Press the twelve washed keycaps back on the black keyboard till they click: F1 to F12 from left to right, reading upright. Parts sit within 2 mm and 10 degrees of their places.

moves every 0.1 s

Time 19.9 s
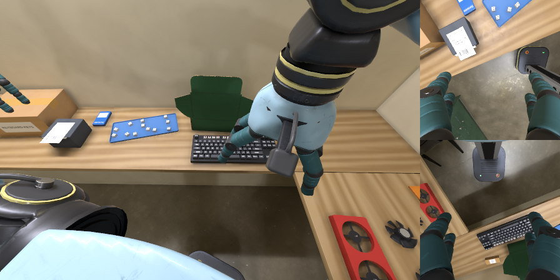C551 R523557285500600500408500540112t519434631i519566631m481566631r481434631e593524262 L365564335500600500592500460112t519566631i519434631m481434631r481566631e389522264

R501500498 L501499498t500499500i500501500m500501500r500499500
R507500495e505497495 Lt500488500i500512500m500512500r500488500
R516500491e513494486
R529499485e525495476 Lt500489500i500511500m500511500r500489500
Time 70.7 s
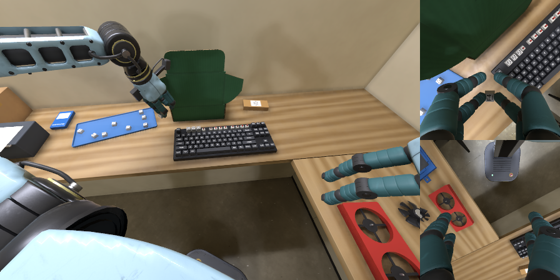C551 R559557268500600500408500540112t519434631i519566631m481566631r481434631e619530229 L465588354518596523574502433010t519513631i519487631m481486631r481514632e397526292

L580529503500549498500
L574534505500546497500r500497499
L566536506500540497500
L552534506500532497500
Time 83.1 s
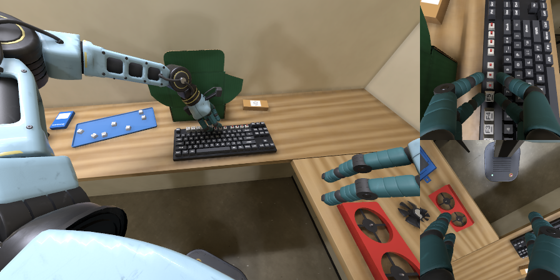C551 R559557268500600500408500540112t519434631i519566631m481566631r481434631e619530229 L503609358549587507514500401016t519516631i519484631m481485630r481515630e418529315

L499494499m500499500r500501500
L500488499m500499501r500502501
L500486499
L501489498t500495500i500504501m500503501r500496501
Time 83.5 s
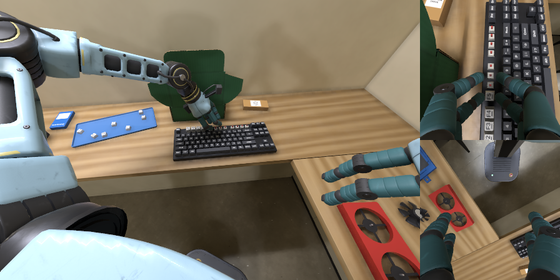C551 R559557268500600500408500540112t519434631i519566631m481566631r481434631e619530229 L503606358549587507514500401017t519516631i519483631m481484631r481516631e418528314

Li500504500m500504500
L501498499t500495500i500505500m500505500r500495500
L500501499t500499499i500502499m500502499r500498499
L500502499t500496498i500507497m500507497r500493497
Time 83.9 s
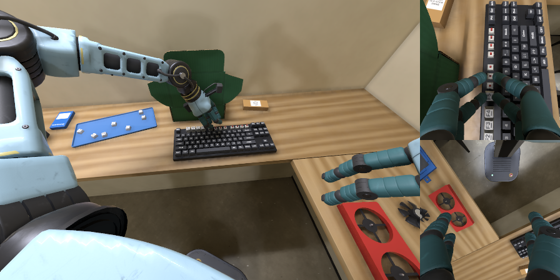C551 R559557268500600500408500540112t519434631i519566631m481566631r481434631e619530229 L503605358549587507514500401007t519511631i519488631m481488631r481511631e418528314

L500504499t500498500i500503500m500502500r500498500
L501506499t500498500i500504499m500503499r500496499
L501507499t500496499i500506498m500506498r500493498
L501507499t500501501i500498501m500498501r500501501
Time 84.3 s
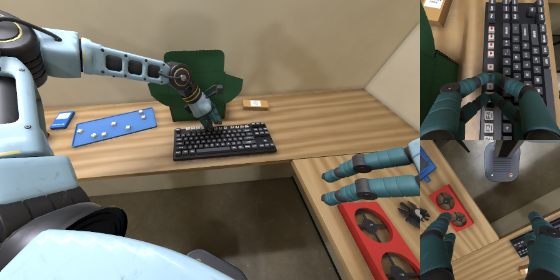C551 R559557268500600500408500540112t519434631i519566631m481566631r481434631e619530229 L504607359549587507514500401000t519508630i519493629m481492629r481507630e418529314

L501507499t500499500i500502500m500502500r500497499
L501508499t500502501i500497502m500498502r500503502
Lr500504502
Li500498501m500498502
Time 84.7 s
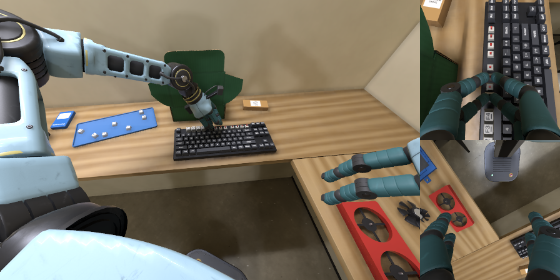C550 R559557269500600500408500540112t519434631i519566631m481566631r481434631e619530230 L504607359549587508514501401002t519509631i519491631m481492630r481507630e419529315

Lr500505502
Lm500497502
Lm500497503r500506503
Lm500496503
L500506499t500506500i500493500m500489503r500513503
L500498499t500510500i500490500m500483503r500518502
L498489498m500480503r500521502
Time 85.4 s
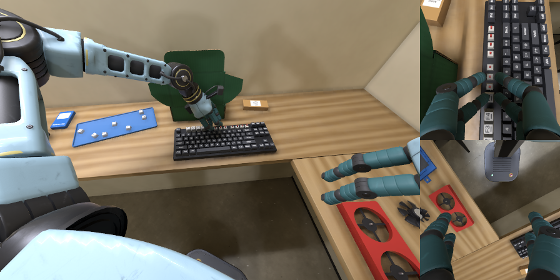C550 R559557269500600500408500540112t519434631i519566631m481566631r481434631e619530230 L504607359549587507514500401016t519516631i519484631m481488631r481518632e419528315

L490481496499495501500t500505500m500479503r500510500
L477475492499489505500m500493500r500502500
L459472486498481510500m500503499r500496499
L443471481496473514500m500507499r500495499
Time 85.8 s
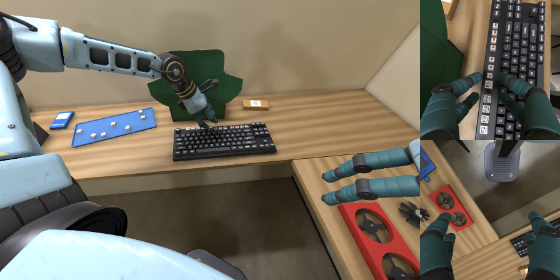C551 R559557268500600500408500540112t519434631i519566631m481566631r481434631e619530229 L496600356543589511525500403022t519519631i519481631m481476632r481522631e415524310

L429472480494466516500m500506499
L421473480492461516500
L417476482491459515500
L416478484490458514500r500499500
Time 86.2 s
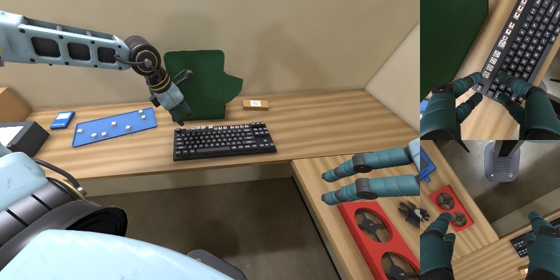C551 R559557268500600500408500540112t519434631i519566631m481566631r481434631e619530229 L473593351524595517560499420023t519519631i519481631m481481631r481520631e405517296

L417482486490457512500e480487457
L418484487490457510500e486486459
L420488489490457508500e491485461
L421491491491457506500
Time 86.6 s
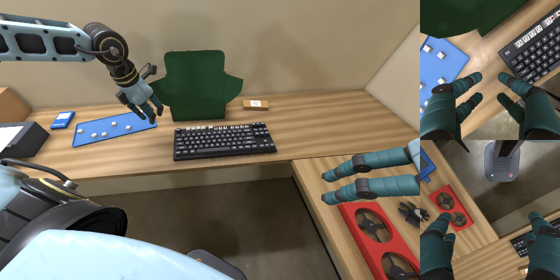C551 R559557268500600500408500540112t519434631i519566631m481566631r481434631e619530230 L449588347509599514588499453023t519519631i519481631m481481631r481519631e399514283

L423494494493456504500
L425497495494456503500
L427501497497456502500
L430504499498457502500e496498482
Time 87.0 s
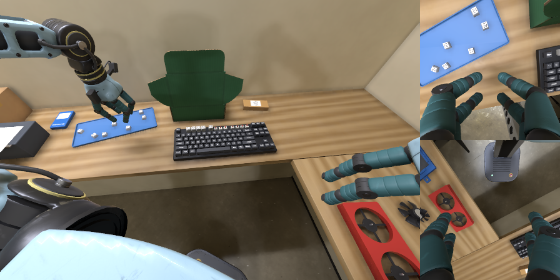C551 R559557268500600500408500540112t519434631i519566631m481566631r481434631e619530230 L426588346502599511600499496023t519519631i519481631m481481631r481519631e397511273

L433508501500457502500e496500487
L435511502502457502500
L438515504504457503500
L441518506506457504500
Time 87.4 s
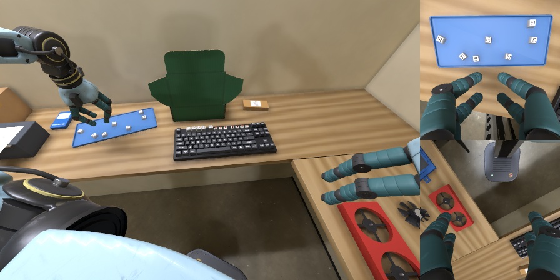C551 R559557268500600500408500540112t519434631i519566631m481566631r481434631e619530230 L409591347497599511594499534023t519519631i519481631m481481631r481519631e397511269

L445524508507457506500
L449530510508458508500
L455535510509461509500
L462537510508465509500
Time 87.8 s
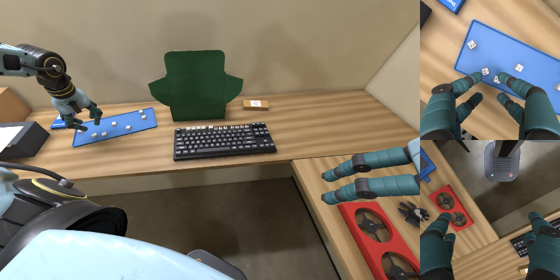C550 R559557268500600500408500540112t519434631i519566631m481566631r481434631e619530230 L392601350483598514567501574023t519519631i519481631m481481631r481519631e398510274

L472536508507472508500
L480532507506479507500
L488523504
hold
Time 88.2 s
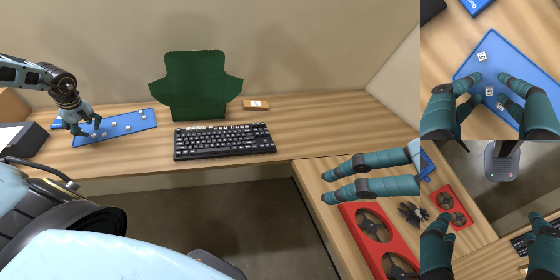C551 R559557268500600500408500540112t519434631i519566631m481566631r481434631e619530229 L385610352474595515549500587023t519519631i519481631m481481631r481519631e401512282

L497505499501497502500
hold
hold
L501499499
hold
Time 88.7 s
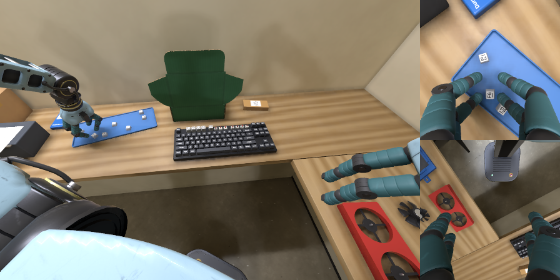C551 R559557268500600500408500540112t519434631i519566631m481566631r481434631e619530229 L385611353472595514548501588023t519519631i519481631m481481631r481519631e401512284

L501500499t500499500i500501500m500501500
L501504499t500496499i500506498m500507498r500494498
L501509499501500499500t500499500i500501500m500501500r500499500
L501511499t500497499i500505499m500505499r500495499
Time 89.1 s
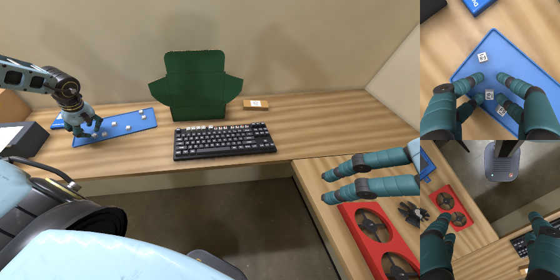C551 R559557268500600500408500540112t519434631i519566631m481566631r481434631e619530230 L385613353473595515548500588018t519517631i519483630m481484631r481517630e401513284

L501509499t500496501i500503501m500503501r500498501
Lr500497501
L500502499t500499500i500502500m500503500r500498500
Lt500497498i500505498m500506498r500494498
L500499498t500499500i500501500m500501500r500498500
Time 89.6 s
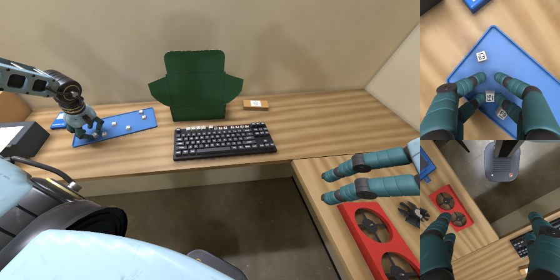C551 R559557268500600500408500540112t519434631i519566631m481566631r481434631e619530230 L385615353473595515548500588008t519513630i519488630m481487631r481514631e400514285

L500496498t500500501i500499501
L500490498t500501501i500498501
L500483498
L502476498500501500500r500498500
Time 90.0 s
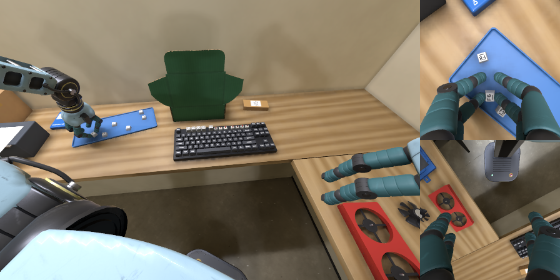C551 R559557268500600500408500540112t519434631i519566631m481566631r481434631e619530229 L385613353473595515548500588010t519513631i519487631m481486632r481514631e401513284

L511470496500506500500m500501499
L524469493500513500500r500498500e501488478
L542475490500524500500m500502499e492496473
L559485487500533500500r500497499e487503473
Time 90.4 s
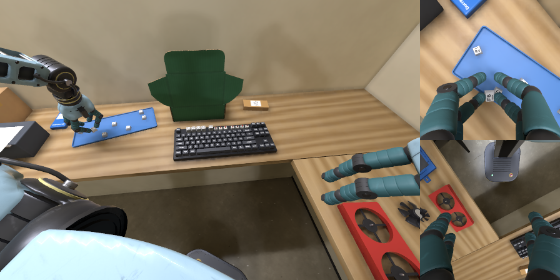C551 R559557268500600500408500540112t519434631i519566631m481566631r481434631e619530229 L392604351475595519560500580010t519513631i519487631m481486631r481514632e401509278

L573493486500541500500
L583497487500547500500
L588498489500550500500
L591499490500552499500m500503499
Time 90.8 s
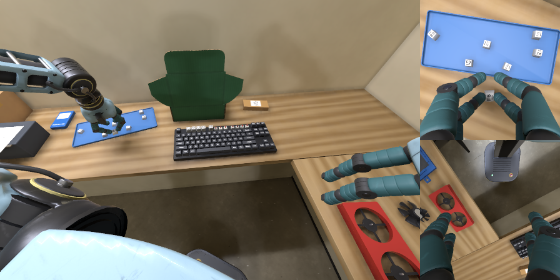C550 R559557269500600500408500540112t519434631i519566631m481566631r481434631e619530230 L417602349486595528590501543011t519513631i519487631m481486631r481513632e398510273

L592499492500552499500r500498499
L591500494500552499500
L591500497500552499500
L590500500500553499500e499531545
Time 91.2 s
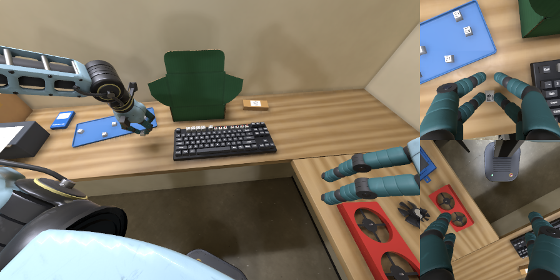C550 R559557268500600500408500540112t519434631i519566631m481566631r481434631e619530230 L444603348502595531600501491011t519513631i519487631m481486631r481514631e396515279

L590499503500553499500m500503499r500497498e508530551
L589499506500552498500m500504499e521521554
L588499509500552498500e534510554
L587499511499552498500
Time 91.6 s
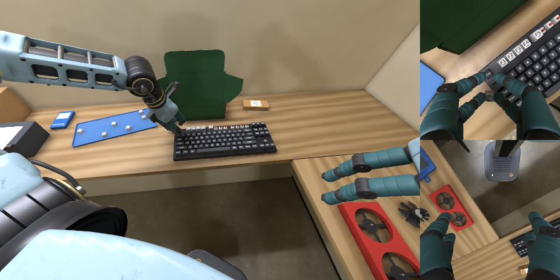C551 R559557268500600500408500540112t519434631i519566631m481566631r481434631e619530229 L471602350516596525581502441011t519513631i519487631m481486631r481514631e401521295

L587499514499552498500r500497499
L587500516499552497500
L581502517500548496500
L571505516500543496500r500497500
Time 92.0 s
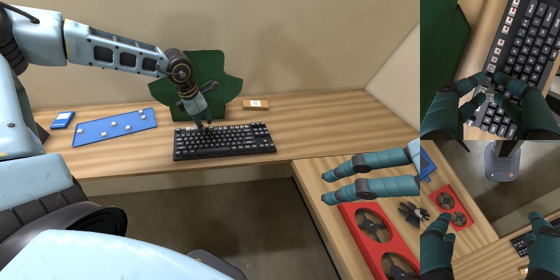C551 R559557268500600500408500540112t519434631i519566631m481566631r481434631e618530229 L495603356526596512540501408011t519513631i519487631m481486631r481514631e418521310

L556508513500534496500
L541509510500525497500
L525507505500515498500
Lm500504499
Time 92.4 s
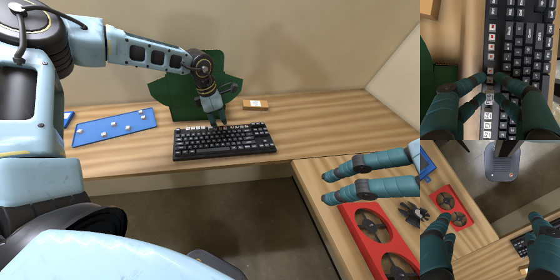C551 R559557268500600500408500540112t519434631i519566631m481566631r481434631e618530229 L508605359529595504515499401011t519513631i519487631m481487631r481514631e430526318

hold
Lr500496499
hold
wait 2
Lr500496498
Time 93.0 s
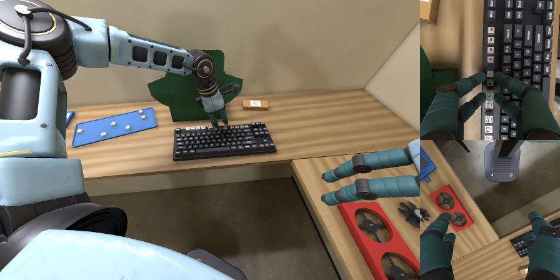C551 R559557268500600500408500540112t519434631i519566631m481566631r481434631e619530229 L509605359530595504514500401011t519513631i519487631m481487631r481514632e431527319

L499501499
L499503500501500499500
L498506500
L499509500
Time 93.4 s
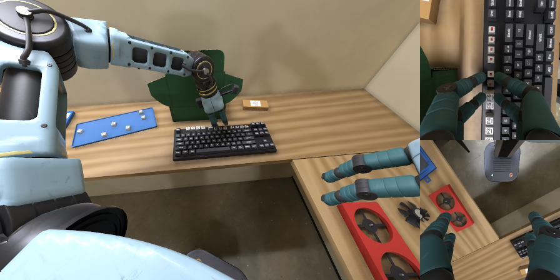C551 R559557268500600500408500540112t519434631i519566631m481566631r481434631e619530229 L509606359531595504514500401011t519513631i519487631m481487631r481514631e431527319

L499509499
L499508499r500496499
L499506499t500503500i500497500m500500499r500500499
Lm500499499
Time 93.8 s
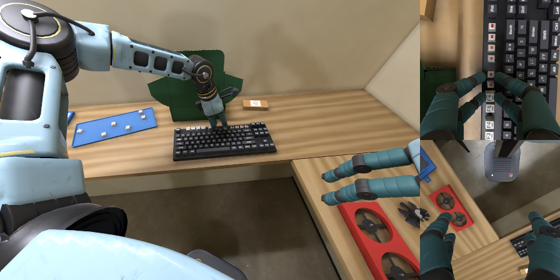C551 R559557268500600500408500540112t519434631i519566631m481566631r481434631e619530229 L508609359531595504514500401013t519515631i519486631m481487631r481514631e431528319

L499502499r500500499
Lm500498499r500500499
L500497499
L500491499m500498500r500501500
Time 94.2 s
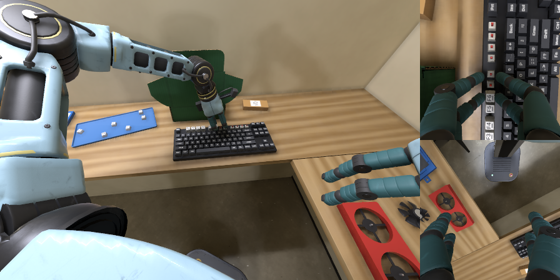C551 R559557268500600500408500540112t519434631i519566631m481566631r481434631e619530229 L508609359531595504514500401016t519516631i519484631m481485630r481515630e431528319

L500488499m500499501
L500489499m500499501r500501501
Lt500495500i500505500m500503501r500497501
Lm500504500
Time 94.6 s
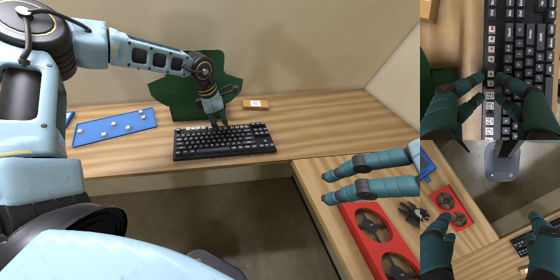C551 R559557268500600500408500540112t519434631i519566631m481566631r481434631e619530229 L509606359531595505514500401012t519514631i519485631m481485631r481515631e430527319

L500499499t500495500i500505500m500505500r500496500
L500501499t500498500i500502500m500503500
L500503499t500496498i500505498m500505498r500494498
L500505499t500499500i500502500m500502500r500497500
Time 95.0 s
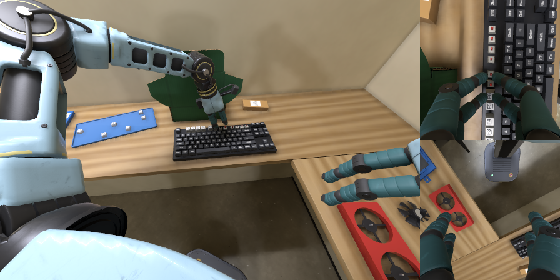C551 R559557268500600500408500540112t519434631i519566631m481566631r481434631e619530229 L509607359531595505514500401003t519509630i519490630m481490630r481510630e431527319

L501507499t500497499i500504499m500504499r500496499
L501508499t500495498i500508497m500507497r500493497
L501507499t500492497i500511495m500511495r500490495
L501508499t500502501i500498501m500499501r500502501
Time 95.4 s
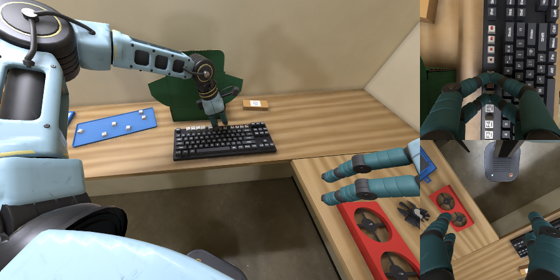C550 R559557268500600500408500540112t519434631i519566631m481566631r481434631e619530230 L509608360531595505514501401000t519506629i519494629m481493629r481507629e431528320

L501508500m500497503r500503503
hold
Lm500496503r500504503
Lr500504503
Lm500495502
